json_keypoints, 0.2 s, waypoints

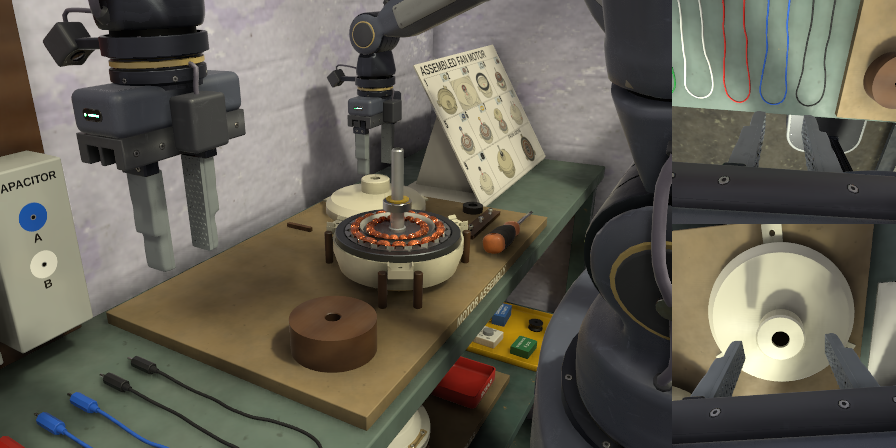R 598 -336 109, 0 0 -100, 0 -100 0, 74. L 394 298 230, 0 0 -100, 0 -100 0, 34. Base. Camera 60 577 405, 53 -77 -37, -83 -56 -3
{"right": {"points": [597.3, -336.4, 228.8, 597.7, -289.1, 108.9, 597.7, -383.4, 108.7]}, "left": {"points": [394.0, 297.8, 350.0, 393.6, 271.1, 229.9, 393.6, 324.7, 230.0]}, "base": [0.0, 0.0, 0.000]}

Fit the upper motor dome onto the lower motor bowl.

{"right": {"points": [596.2, -333.6, 214.9, 596.6, -286.3, 95.0, 596.5, -380.7, 94.9]}, "left": {"points": [394.2, 298.1, 349.8, 393.8, 271.3, 229.9, 393.9, 324.9, 229.8]}, "base": [0.1, 0.0, 0.000]}
